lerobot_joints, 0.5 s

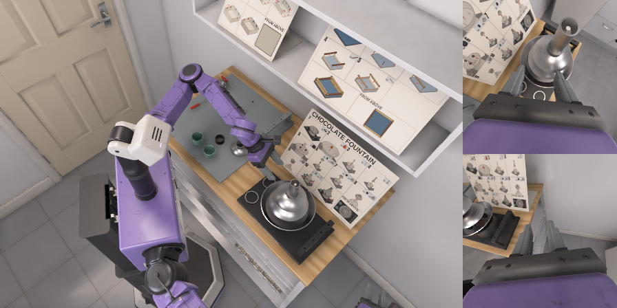R joints 111 65 65 65 135 67 -88, 660 -404 255, 55 65 -53, 76 -65 0, 31. L joints 103 52 93 125 60 75 15, 487 60 263, 48 -41 -77, -66 -75 -1, 59. Torso joints 778. Base. Camera 200 -490 1325, 12 52 -85, 98 -22 0
{"right_j1.pos": 110.7, "right_j2.pos": 64.9, "right_j3.pos": 64.5, "right_j4.pos": 65.1, "right_j5.pos": 135.2, "right_j6.pos": 66.5, "right_j7.pos": -87.7, "right_grip.pos": 33, "left_j1.pos": 102.7, "left_j2.pos": 52.1, "left_j3.pos": 93.5, "left_j4.pos": 124.8, "left_j5.pos": 60.5, "left_j6.pos": 75.2, "left_j7.pos": 15.2, "left_grip.pos": 63, "t1.pos": 778.0, "forward.pos": 0.0, "left.pos": 0.0, "turn_left.pos": 0.0}

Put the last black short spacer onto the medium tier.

{"right_j1.pos": 110.7, "right_j2.pos": 64.9, "right_j3.pos": 64.5, "right_j4.pos": 65.0, "right_j5.pos": 135.1, "right_j6.pos": 66.5, "right_j7.pos": -87.7, "right_grip.pos": 33, "left_j1.pos": 96.4, "left_j2.pos": 79.6, "left_j3.pos": 91.0, "left_j4.pos": 120.8, "left_j5.pos": 90.7, "left_j6.pos": 80.7, "left_j7.pos": -59.6, "left_grip.pos": 63, "t1.pos": 777.8, "forward.pos": 0.1, "left.pos": 0.0, "turn_left.pos": 0.0}
